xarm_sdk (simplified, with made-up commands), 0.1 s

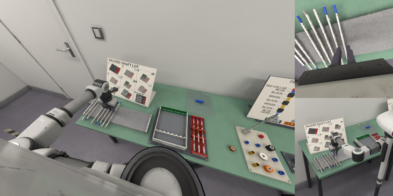R 554 369 866, -1 1 -100, 0 -100 -1, 17. Base. Head 16 49. Camera 245 22 1442, 64 18 -75, 28 -96 0
arm.set_servo_cartesian([554.1, 369.1, 865.6, -179.7, 0.5, -0.3])
arm.set_gripper_position(128)
base.move(0.0, 0.0, 0.0)
head.move(16.1, 48.6)

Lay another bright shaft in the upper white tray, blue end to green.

arm.set_servo_cartesian([554.4, 368.2, 858.6, -179.6, 0.5, -0.2])
base.move(-0.2, 0.0, 0.0)
